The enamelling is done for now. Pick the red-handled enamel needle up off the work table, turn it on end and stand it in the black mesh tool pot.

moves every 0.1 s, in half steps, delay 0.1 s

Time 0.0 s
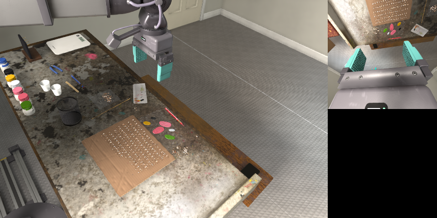C545 R494594383500600500436500577094e470545376

hold
B500496500
B500485500
B500470500
B500456500
B500447499
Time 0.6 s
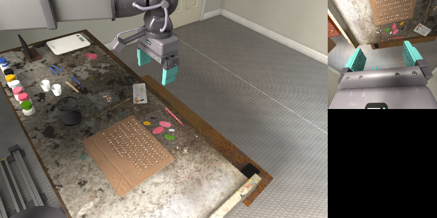C545 R499594377500600500436500577094e474545372

B500441499
B500439500
B500442500
B500449499
B500459499
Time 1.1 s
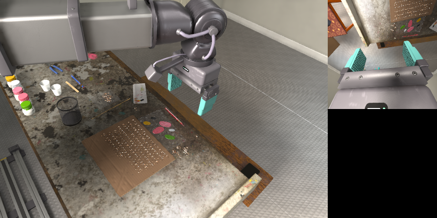C545 R520594352500600500436500577094e494545348

B500471500
B500486500
hold
hold
hold
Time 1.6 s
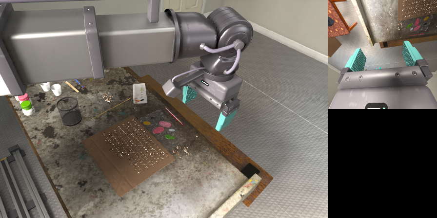C545 R526594344500600500436500577094e502545337

hold
hold
hold
hold
hold
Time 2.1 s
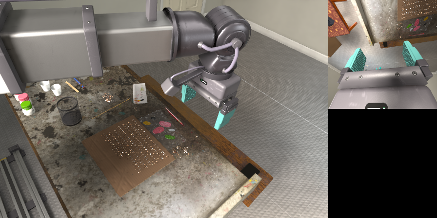C545 R526594345500600500436500577094e502545338

hold
R500502500
R500508500e500508500
R500518500e500518500
R500526500e500526500
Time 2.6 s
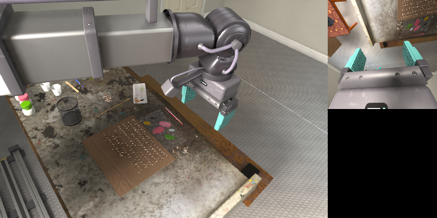C545 R526595344500600500436500577094e502546338

R500534500e500534500
R500542500e500540500
R500550500e500546500
R500558500e500548500
R500562500e500548500
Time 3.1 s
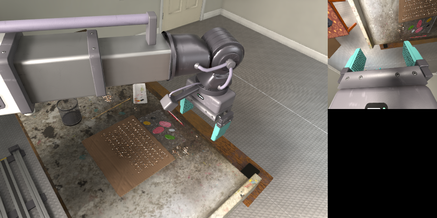C545 R526605344500600500436500577094e502555338

R500560500e500548500
R500562500e500548500
R500560500e500548500
R500562500e500548500
R500562500e500546500
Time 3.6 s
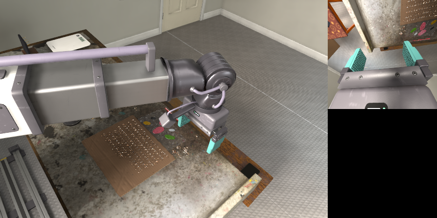C545 R526618344500600500436500577094e502568338

R500562500e500548500
R500562500e500548500
R500562500e500548500
R500562500e500548500
R500562500e500548500
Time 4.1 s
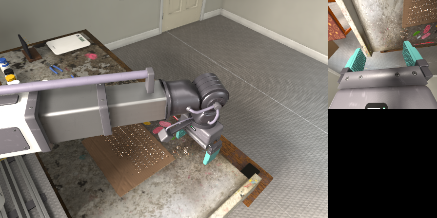C545 R526630344500600500436500577094e502580338

R500558500e500546500
R500560500e500546500
R500558500e500546500
R500562500e500548500
R500562500e500548500
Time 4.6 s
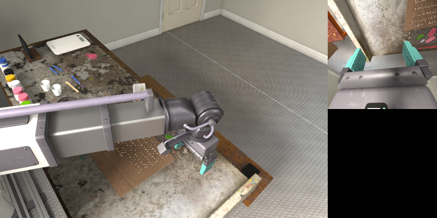C545 R526643344500600500436500577094e502592338

R500560500e500548500
R500562500e500548500
R500562500e500548500
R500560500e500548500
R500560500e500548500
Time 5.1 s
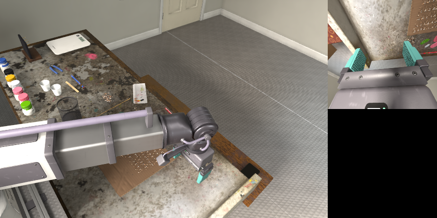C545 R526655344500600500436500577094e502605338

R500560500e500546500
R500560500e500548500
R500560500e500548500
R500554500e500548500
R500546500e500546500
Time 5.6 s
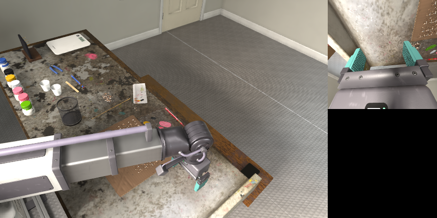C545 R526668344500600500436500577094e502618338

R500534500e500536500
R500522500e500522500
hold
hold
hold
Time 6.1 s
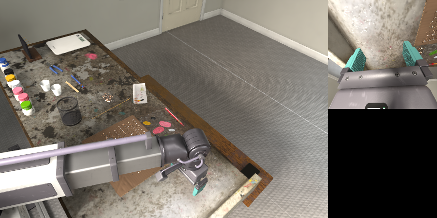C545 R526674344500600500436500577094e502625338

hold
R499500504500502500491
R497500523500510500500
R494500544500522500482
R490500572500534500500
R486500593500544500473
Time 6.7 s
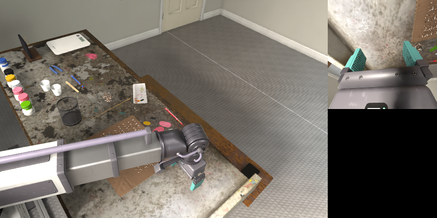C545 R525674350500600500445500583090e502625341

R484500612500552500500
R484500618500556500482
R483500623502558500500
R481500625502560500491
R481500625502560500500
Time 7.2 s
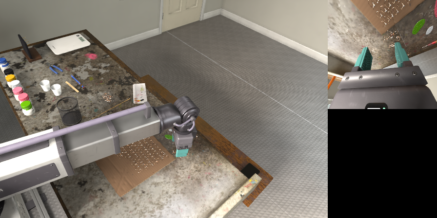C545 R521674379500600499488501599054e499625365

R483500625502558500491
R483500623502558500500
R483500625502558502491
R483500625502558502500
R483500623500558500500
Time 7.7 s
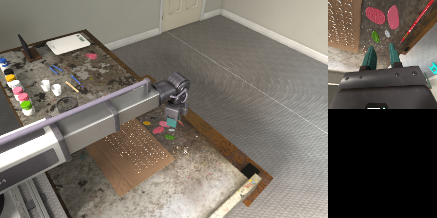C545 R516674410500600500539500592032e497625392

R483500615500554500500
R484500602502548500500
R488500583502540500500
R492500563502530500500
R495500542502520500500
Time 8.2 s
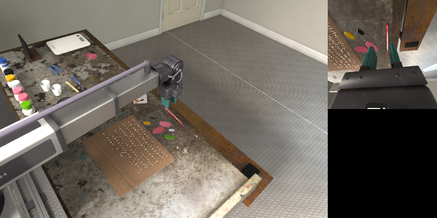C545 R512674436500600499573500568032e495625417

R498500527500512500500
R499500513
hold
hold
R500502498
R500510500e502510498
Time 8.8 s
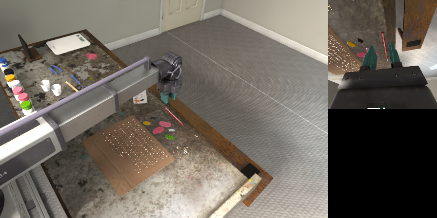C545 R512674441500600499578500562032e495625423

R500526500e502526498
R500542500e502540498
R500556500e500548498
R500560500e502548498
R500562500e502548498
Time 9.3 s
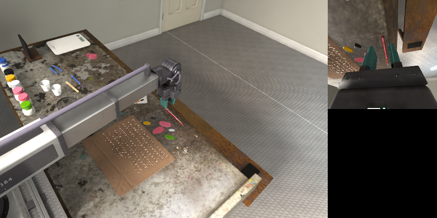C545 R512682441500600500578500562032e495632422

R500556500e500548498
R500544500e500544498
R500526500e500526498
hold
hold
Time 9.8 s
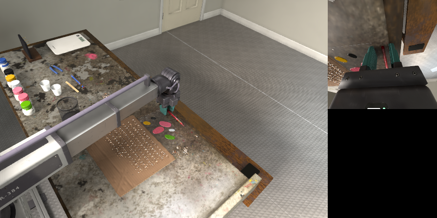C545 R512692441500600500578500562032e495643422

hold
hold
R500500500500500500468
hold
hold
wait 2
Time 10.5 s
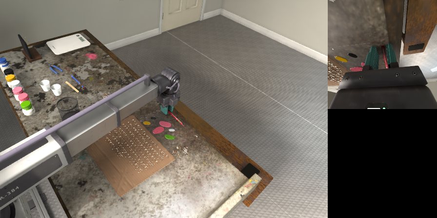C545 R512692441500600500578500562018e495643422

hold
hold
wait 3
R500496500
R500484500e500484498
R500466500e500468498
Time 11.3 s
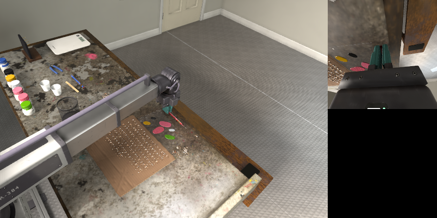C545 R512691441500600500578500562006e495643422

R500450500e500456498
R500440500e500452498
R500438500e500452498
R500440500e500452498
R500446500e500452498
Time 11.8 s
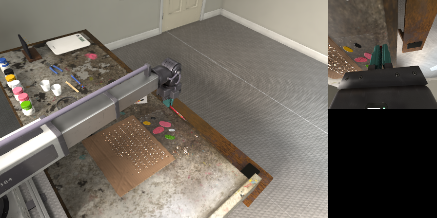C545 R512680441500600500578500562006e495632422

R500460500e500460498
hold
R500496500
hold
hold
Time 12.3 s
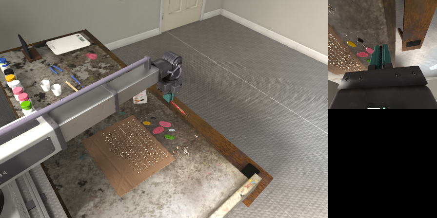C545 R512673441500600500578500562006e495625422

hold
R485498505507500505500
R470498511512500510500
R451496517520498516500
R437494522525498521500
R424490525530498524500
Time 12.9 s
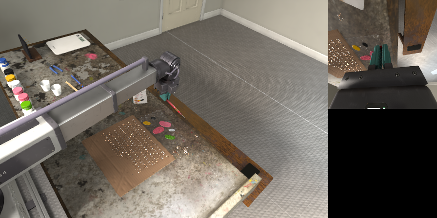C545 R506673443494600507578500563006e492625421

R418484527532498526500
R415478523533498527500
R413472522533496527500
R410468518533496527500
R411462516533496527500
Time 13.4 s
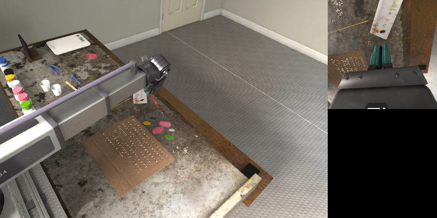C545 R486669449473591533577500564006e482625414

R412458512531496530500
R410454508531496530500
R408450502533496529500
R407446496533496529500
R406442490531496530500
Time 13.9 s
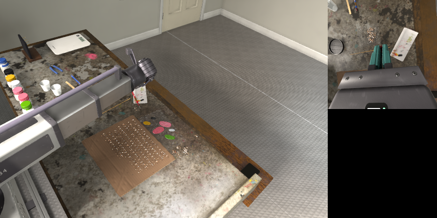C545 R463659451452570553575500566006e471625406

R405440487531496530500
R403436479531496530500
R399434471531494530500
R398436464529494528500
R396438456528494526500
